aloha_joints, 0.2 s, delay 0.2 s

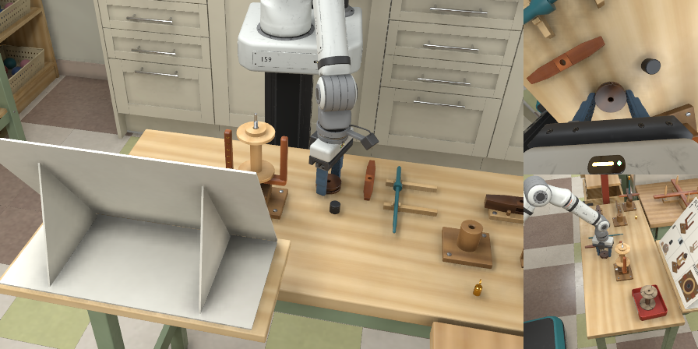R joints -15 50 92 0 38 -48, 628 150 14, 0 0 -100, 90 -45 0, 55. Torso joints 525. Camera 1668 135 830, -79 -10 -61, -12 99 0
[-0.260, 0.867, 1.610, -0.007, 0.663, -0.844, 0.50, 0.525]

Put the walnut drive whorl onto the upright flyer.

[-0.257, 0.770, 1.613, -0.005, 0.756, -1.065, 0.41, 0.525]
